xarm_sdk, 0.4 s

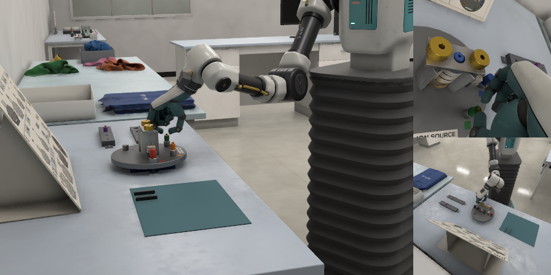R 588 -270 61, -3 -3 -100, 50 -87 1, 4, tips 18 33 107, 18 62 108, 6 43 73, -10 41 63, -21 38 57. Base. Camera 1465 806 407, -67 -70 -25, -72 69 -2
arm.set_servo_cartesian([587.8, -270.1, 61.1, 179.6, 2.2, 30.1])
arm.set_gripper_position(38)
arm.move_thumb(17.7, 33.2, 106.7)
arm.move_index(18.3, 61.7, 107.9)
arm.move_middle(5.9, 43.2, 73.3)
arm.move_ring(-9.8, 41.2, 63.1)
arm.move_little(-21.0, 38.4, 57.3)
base.move(0.0, 0.0, 0.0)

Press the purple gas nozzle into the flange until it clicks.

arm.set_servo_cartesian([587.0, -285.0, 84.1, 179.6, 1.8, 31.5])
arm.set_gripper_position(36)
arm.move_thumb(17.8, 33.3, 106.7)
arm.move_index(18.3, 60.6, 107.9)
arm.move_middle(5.8, 43.3, 73.9)
arm.move_ring(-9.8, 40.4, 65.4)
arm.move_little(-21.1, 38.4, 58.8)
base.move(0.1, 0.0, 0.0)
